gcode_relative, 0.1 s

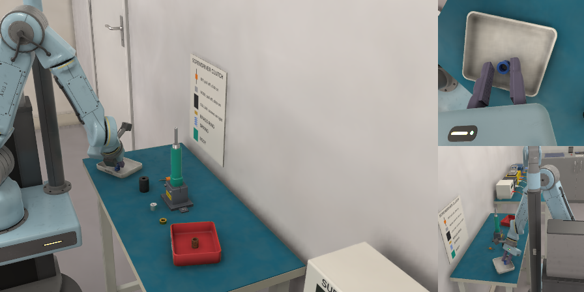R 59 369 28, -48 34 -81, 59 81 -1, 26. Base. Camera 1323 72 669, -81 42 -41, 44 90 3

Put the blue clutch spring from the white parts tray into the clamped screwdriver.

G4 P0
